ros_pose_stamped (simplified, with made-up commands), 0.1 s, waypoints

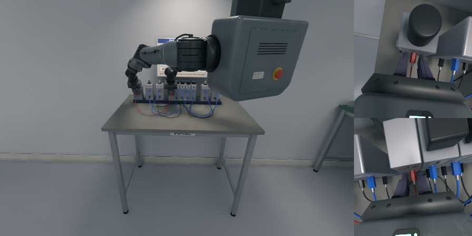R 676 71 99, 46 -20 -87, -40 -92 0, 25. L 788 323 99, 46 -20 -86, -40 -92 0, 27. Base. Camera -524 539 504, 82 -36 -44, -39 -92 2
right_pose: {position: {x: 0.6763, y: 0.0713, z: 0.0990}, orientation: {x: 0.945, y: -0.199, z: 0.253, w: 0.052}}
right_gripper: {position: 0.0246}
left_pose: {position: {x: 0.7876, y: 0.3228, z: 0.0988}, orientation: {x: 0.945, y: -0.198, z: 0.255, w: 0.052}}
left_gripper: {position: 0.0274}
base: {forward: 0.0000, left: 0.0000, turn_left: 0.000}

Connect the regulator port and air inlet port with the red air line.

right_pose: {position: {x: 0.6763, y: 0.0715, z: 0.0990}, orientation: {x: 0.944, y: -0.200, z: 0.256, w: 0.050}}
right_gripper: {position: 0.0254}
left_pose: {position: {x: 0.7866, y: 0.3233, z: 0.0992}, orientation: {x: 0.946, y: -0.197, z: 0.253, w: 0.053}}
left_gripper: {position: 0.0254}
base: {forward: 0.0006, left: -0.0001, turn_left: -0.001}
